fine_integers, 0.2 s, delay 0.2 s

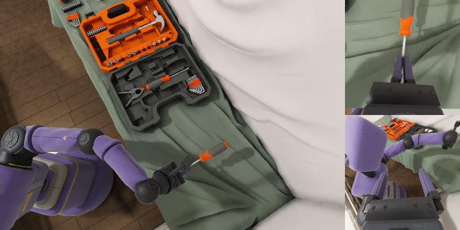R 273 -96 305, 3 93 -37, 100 -4 -1, 68. L 613 220 75, 51 49 -71, 70 -72 1, 5. Camera 559 186 772, -5 27 -96, 97 26 3
27282,-9634,30525,-15224,-14575,-10203,6800,61275,21960,7458,-24711,-10048,-10261,483

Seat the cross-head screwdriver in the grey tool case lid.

27306,-9618,30518,-15227,-14584,-10210,6800,61182,22032,7925,-24750,-9931,-10281,0
